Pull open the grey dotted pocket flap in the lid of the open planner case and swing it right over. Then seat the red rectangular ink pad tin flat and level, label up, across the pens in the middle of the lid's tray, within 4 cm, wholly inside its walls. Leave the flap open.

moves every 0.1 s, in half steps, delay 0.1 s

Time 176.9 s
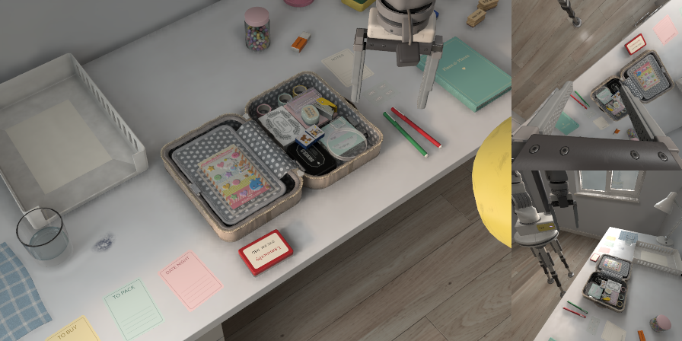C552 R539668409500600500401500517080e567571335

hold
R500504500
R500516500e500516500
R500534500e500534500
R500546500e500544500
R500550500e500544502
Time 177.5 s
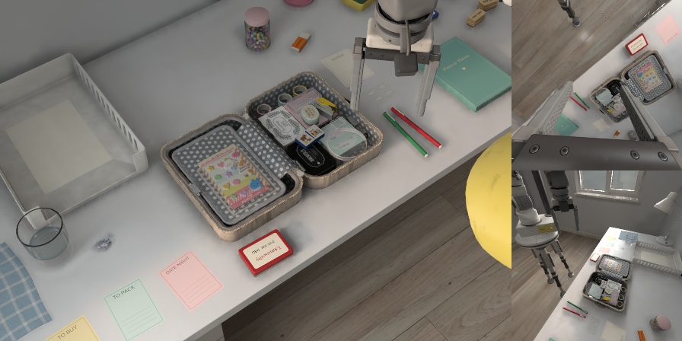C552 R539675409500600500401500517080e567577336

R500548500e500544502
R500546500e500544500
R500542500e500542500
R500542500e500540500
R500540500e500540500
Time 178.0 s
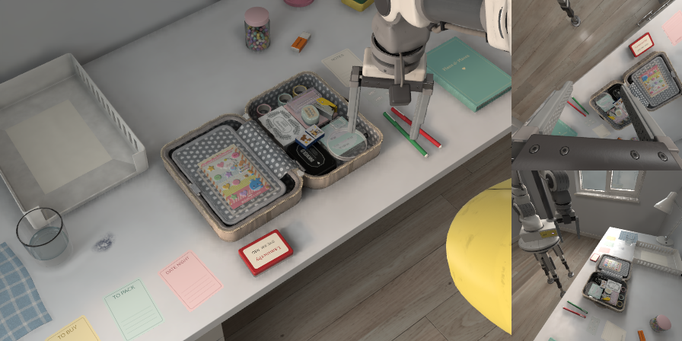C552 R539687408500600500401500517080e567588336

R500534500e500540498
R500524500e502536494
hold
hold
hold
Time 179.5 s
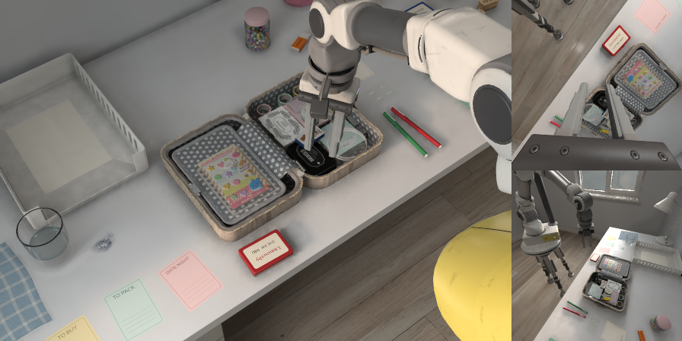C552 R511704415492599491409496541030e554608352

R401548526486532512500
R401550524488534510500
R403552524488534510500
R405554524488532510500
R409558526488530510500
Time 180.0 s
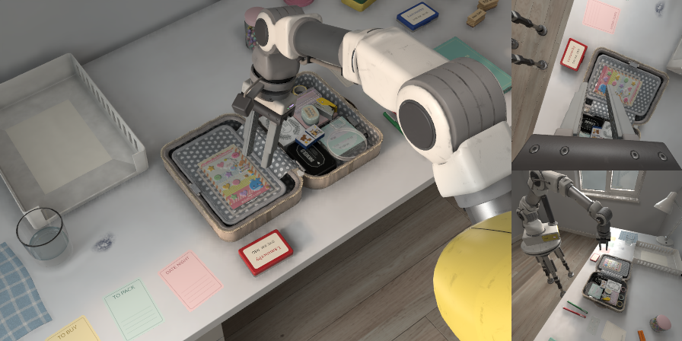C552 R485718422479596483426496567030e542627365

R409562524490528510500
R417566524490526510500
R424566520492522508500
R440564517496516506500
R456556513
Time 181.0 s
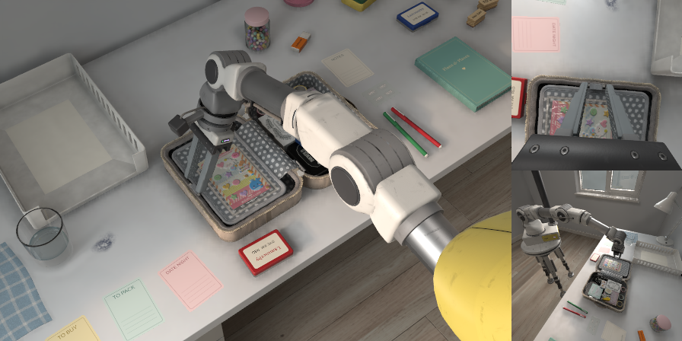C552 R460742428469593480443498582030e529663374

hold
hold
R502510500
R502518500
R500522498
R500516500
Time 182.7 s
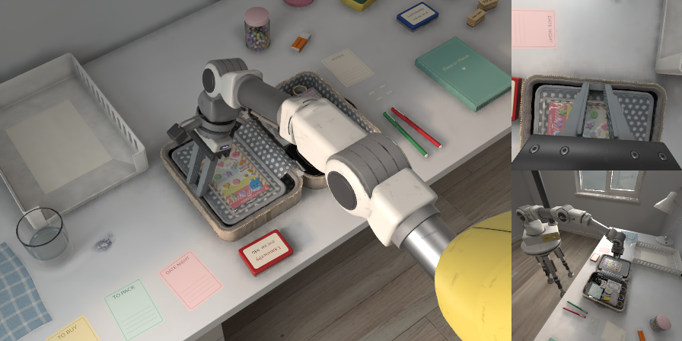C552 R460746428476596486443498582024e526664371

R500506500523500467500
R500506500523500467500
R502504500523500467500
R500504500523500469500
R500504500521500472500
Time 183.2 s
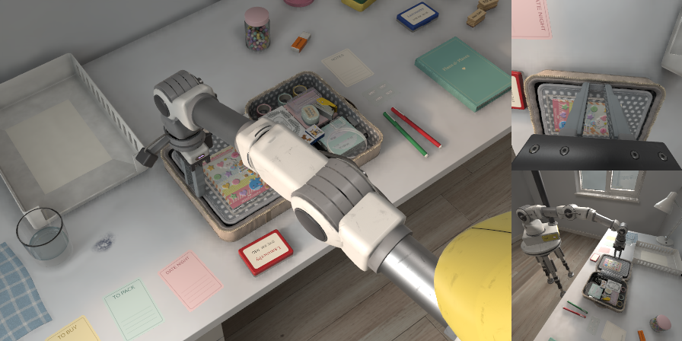C552 R460745428504600506442497581024e515668363

R500500500514500482500
R502492500
R502476502
R504462502502498496500
R502472502
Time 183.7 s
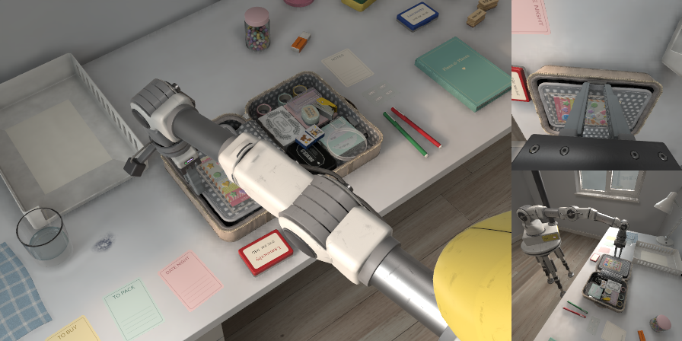C552 R461741428512599512442497581023e513669361

hold
hold
R502500500
hold
hold
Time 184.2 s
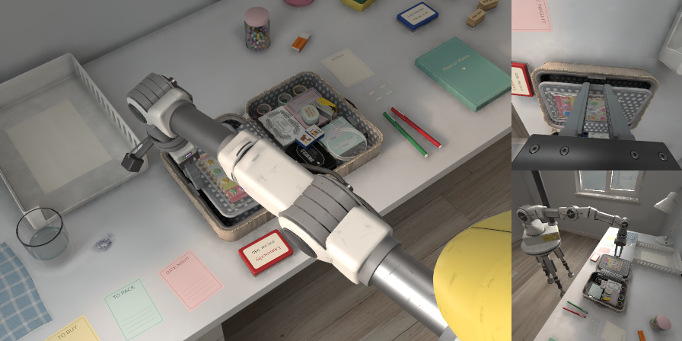C552 R461740428513598513442497581023e513669361

R504478502
R510454506502500498500
R518432512506500496500
R526422517508498492500
R537420525506498492500
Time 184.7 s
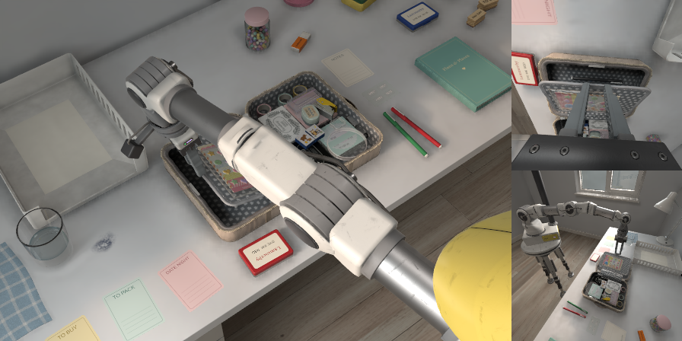C552 R464727431515598516442496581023e514660360

R543424531504500494500
R551430535504500494500
R557436539
R561446543
R565454547
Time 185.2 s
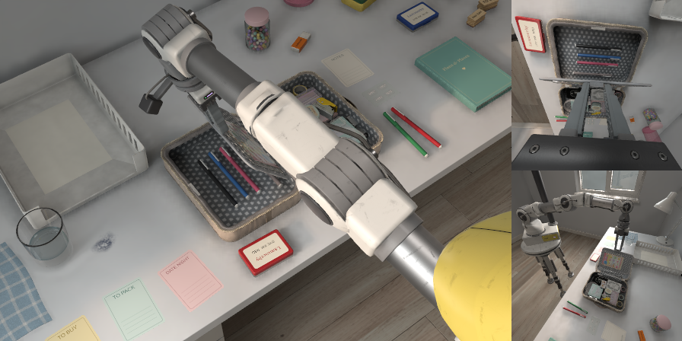C552 R477708440518597518442496581023e520652363

R569464548500498500500
R571474552500496504500
R573486552498496508500
R573496552498498510500
R571512552496498514500
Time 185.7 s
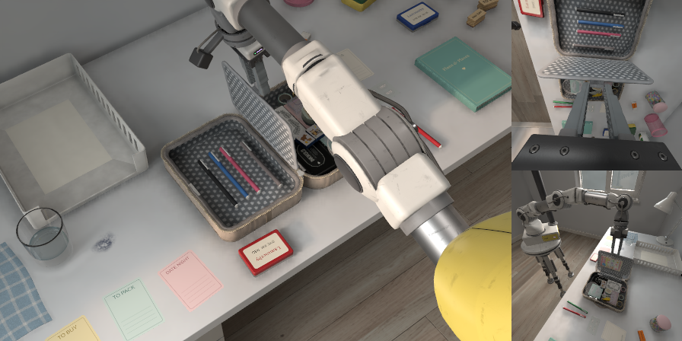C552 R496701453513598516442494581023e531646370

R569524550496498516500
R565536549496498518500
R561548547496498518516
R557558545498498518500
R557554545500500518500
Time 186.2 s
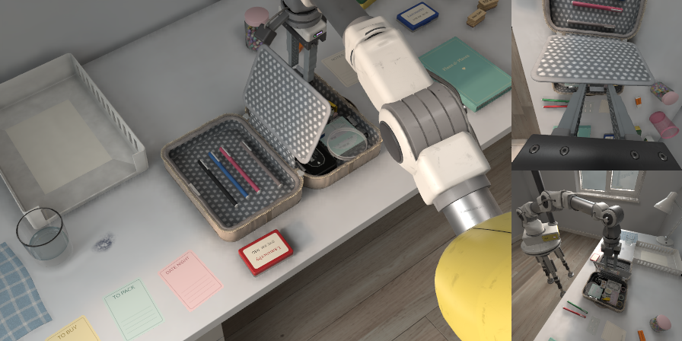C552 R514710466497599513442487580039e545646378

R555550541502500518500
R553558541502500516500
R549564535502500512500
R543568531502500508500
R533564525504500504500
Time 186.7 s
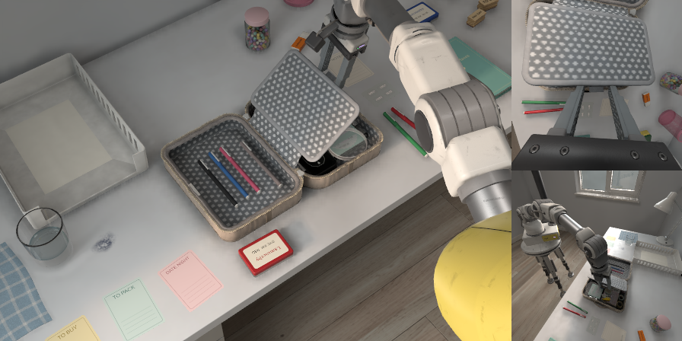C552 R527726476485598515444479580039e557654384

R522556520504500502500
R514542512504500502500
R510534508
R506516504
hold
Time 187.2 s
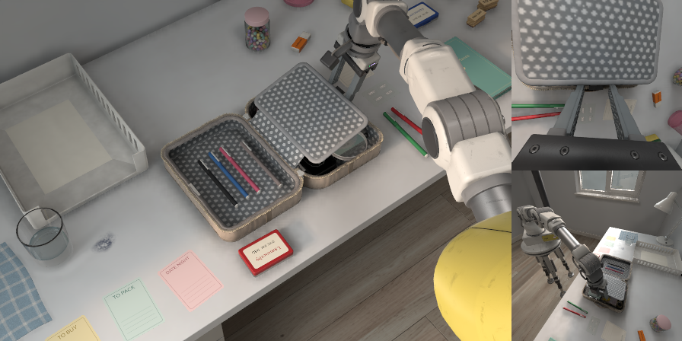C552 R531736479484597517444476580039e559659386

hold
hold
R502478502
R504454500
R498438484498500502500
R487438462496500502533
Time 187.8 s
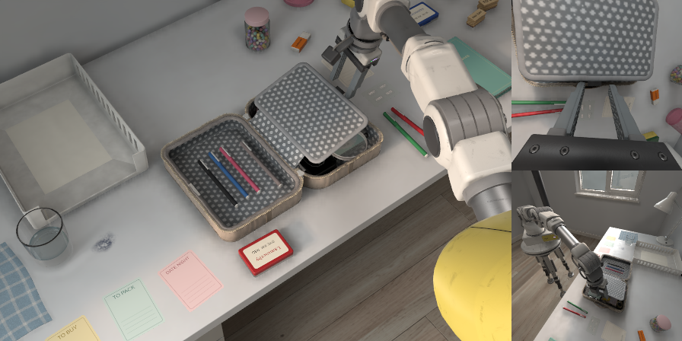C552 R532730479483597517444476580039e559654385

R471460435494500502500
R458488413492500502500
R452504401492500504500
R452504399490500504500
R452506399490500504500
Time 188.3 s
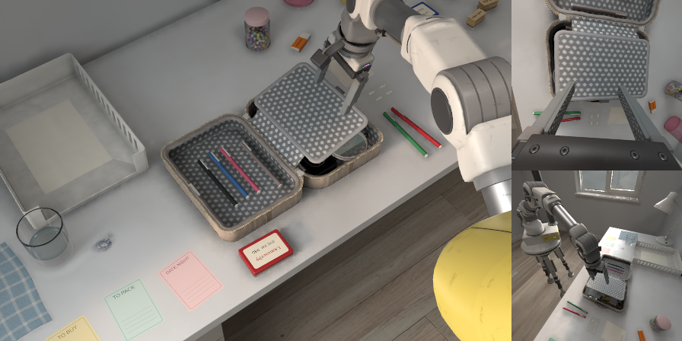C552 R523724459480597512445479581072e555630373

R452506401490500504500
R452504399490500504500
R452504401488500504500
R452506401488502504500
R452508401490500504500
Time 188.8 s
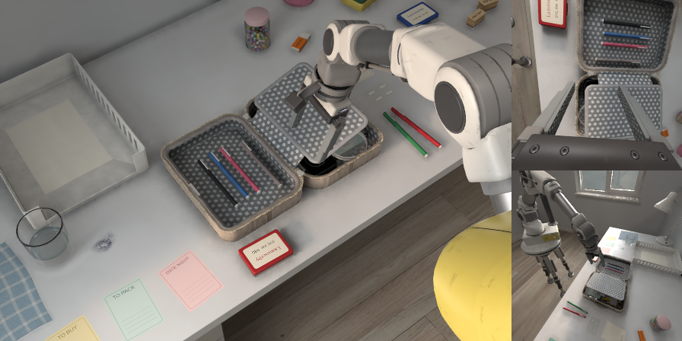C552 R510725432476597503446484583072e552617362

R452512401490500506500
R454518403490500504500
R456530407492500504500
R458540415494500504500
R469548435494500502500
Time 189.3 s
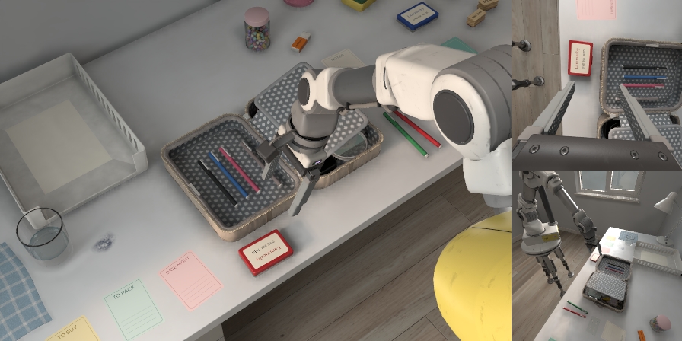C552 R498731406472596496447488584072e549612355

R479548456494500502500
R487542474
R494530486
R498518494
hold
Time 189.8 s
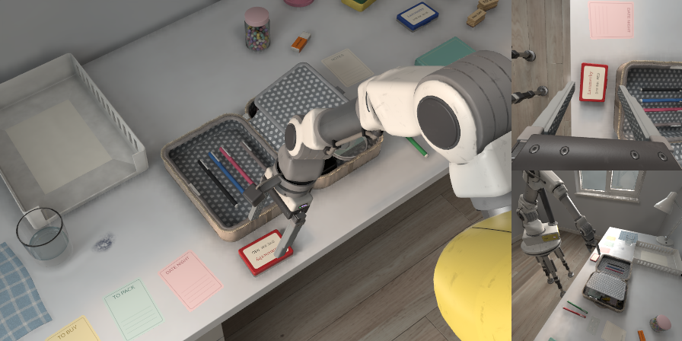C552 R493741397471596493447490584072e546616357

hold
hold
R500516500
R500534500
R500548498
R498548500
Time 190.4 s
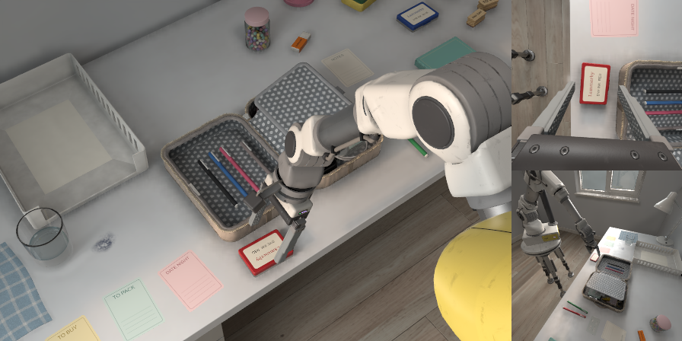C552 R493746397471596493447490584072e545620360

R500538500
R500524500
R500510500
R500506500500500500460
R502504500500500500460
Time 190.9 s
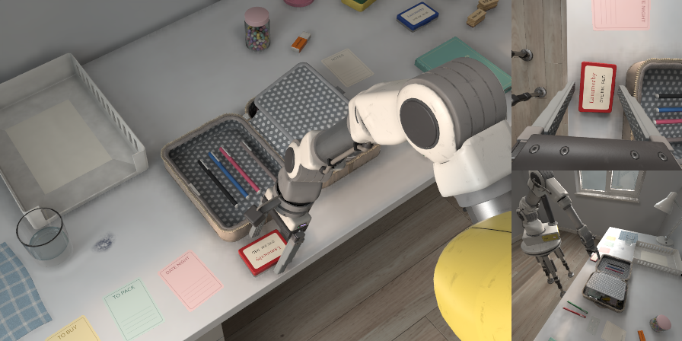C552 R493753397471596493447490584070e544623363

R500504500500500500460
R500502500500500500490
R500502500500500500490
R500502500500500500490
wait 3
R502484500
R502462498
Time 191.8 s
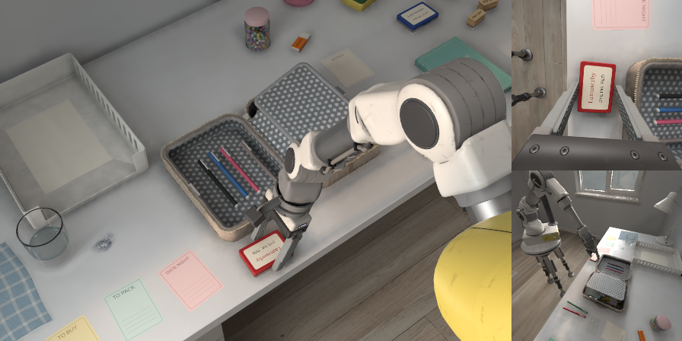C552 R493753397471595493447490584059e544623363

R500434500
R496420508500498500500
R485430542500496500500
R472456577500496498500
R464482597500496500500
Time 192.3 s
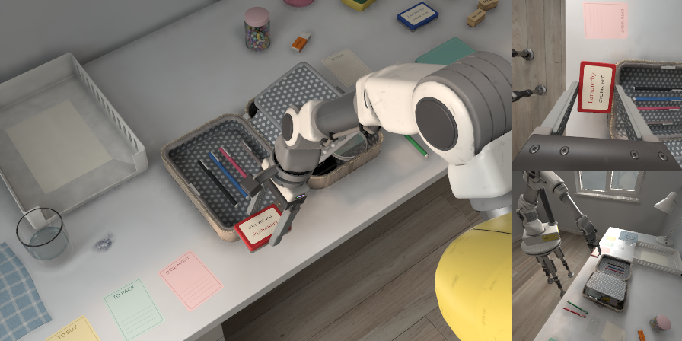C552 R490736405472596493446490583059e545618358

R460496605500496500500
R460504607500496500500
R460508603500496502500
R468514589502498502500
R476520571502498502500
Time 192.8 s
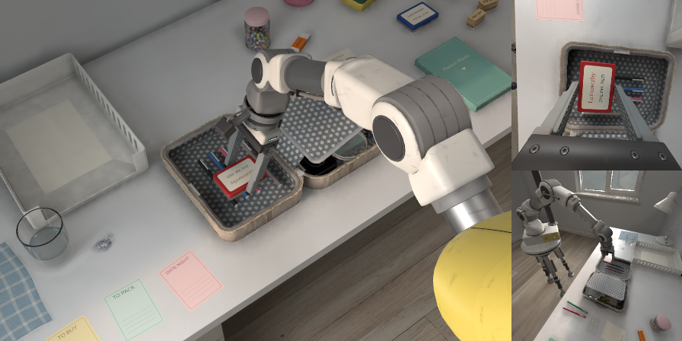C552 R480737432472596491442491581059e538640371

R481524546
R491524524
R496516508
hold
R500500500
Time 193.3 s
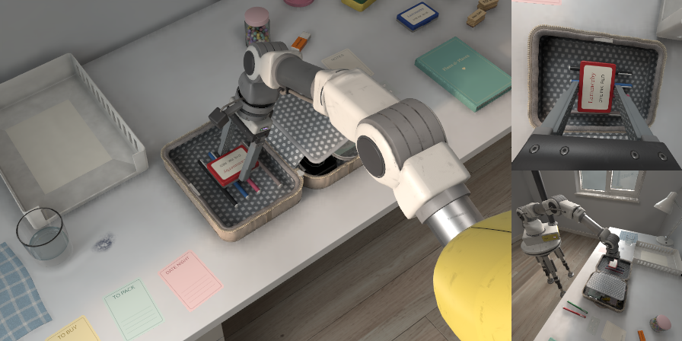C552 R478742438472595492442490581059e536651375

hold
R500502500
R500514500
R500528500
R498534500
R500532502
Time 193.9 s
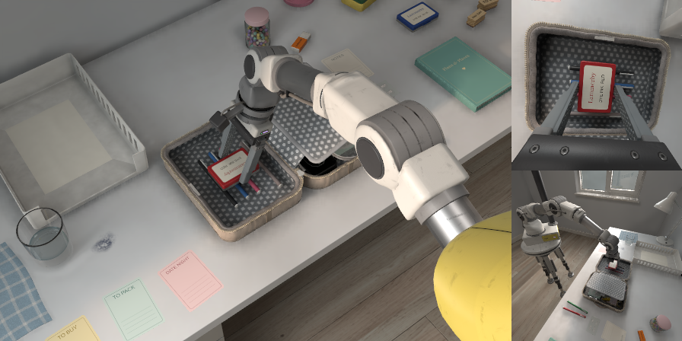C552 R478746438472595491442490581059e536654376

R500526500
R500516500
R500506500
R500504500
hold
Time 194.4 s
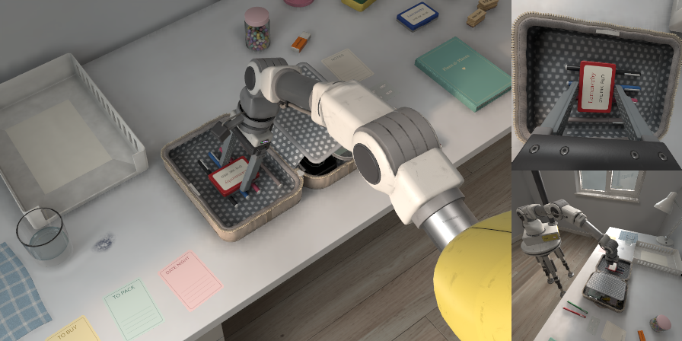C552 R478751438471595492442490581059e536656376

hold
R500504500500500500511
hold
hold
hold
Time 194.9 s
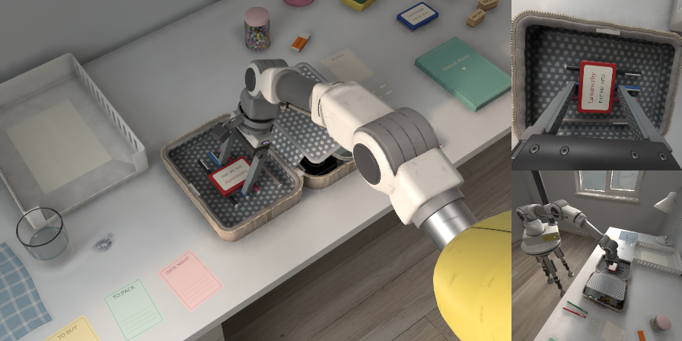C552 R478751438471595492442490581070e536656376

R500494500
R500476500
R500452500
R502428498
R504414494
R510412486
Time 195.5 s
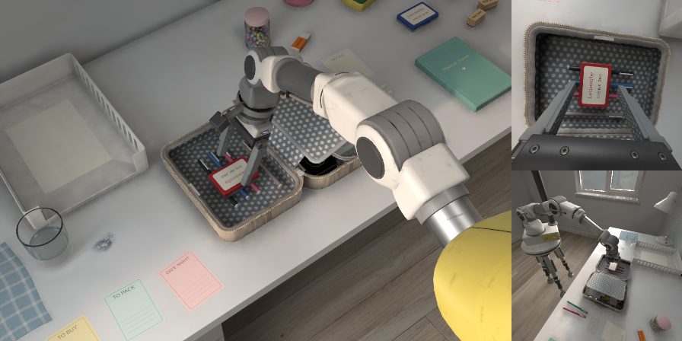C552 R478740438471595492442489581070e537647374

R514426478
R516442478
R514462482
R508482490
hold
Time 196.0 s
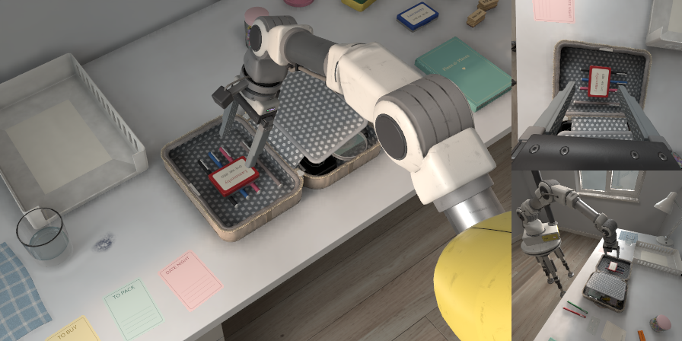C552 R481724433471595492442489581070e540634369

hold
hold
hold
hold
hold
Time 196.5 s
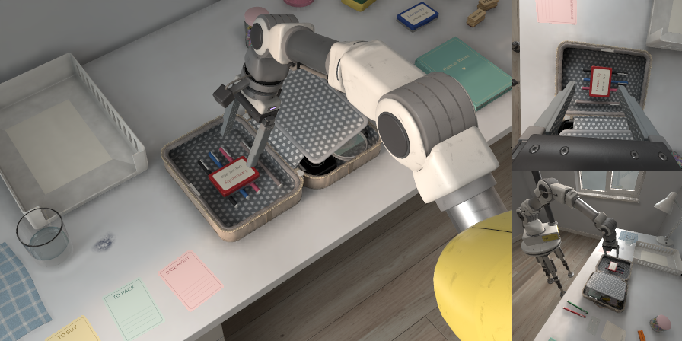C552 R481724433471595492442490581070e540634369

hold
hold
hold
hold
hold
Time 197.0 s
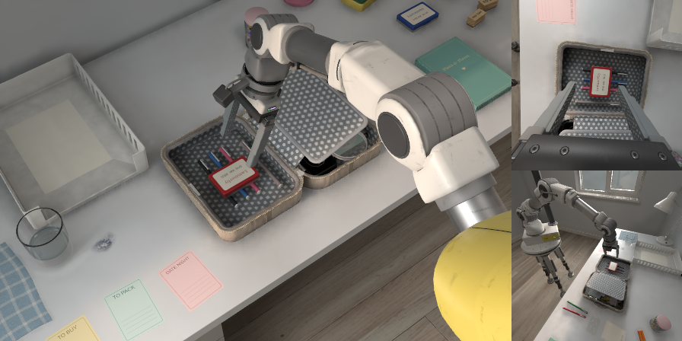C552 R481724433471595492442490581070e540634369

done
